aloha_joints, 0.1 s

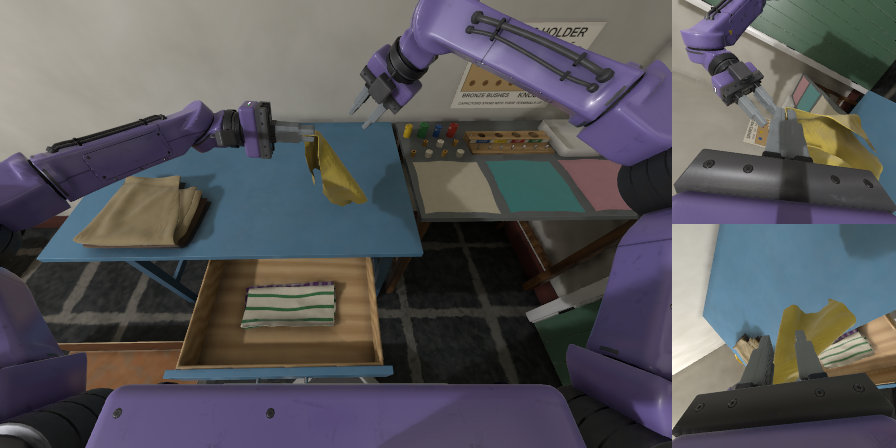R joints 118 31 79 79 -41 -79 -77, 610 -56 1153, 30 44 -85, -48 -70 -53, 30. L joints 107 50 69 93 27 -58 23, 547 54 1151, 1 -100 -7, -25 7 -97, 2. Torso joints 739. Base. Head 0 55. Camera 122 0 1444, 57 0 -82, 0 -100 0
[1.876, 0.879, 1.205, 1.620, 0.475, -1.006, 0.408, 0.02, 2.052, 0.545, 1.383, 1.385, -0.710, -1.375, -1.336, 0.32, 0.739, 0.000, 0.000, 0.000, 0.000, 0.959]

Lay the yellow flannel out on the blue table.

[1.936, 0.876, 1.149, 1.617, 0.475, -1.023, 0.583, 0.01, 2.055, 0.579, 1.385, 1.406, -0.702, -1.385, -1.353, 0.32, 0.739, 0.000, 0.000, 0.000, 0.000, 0.959]
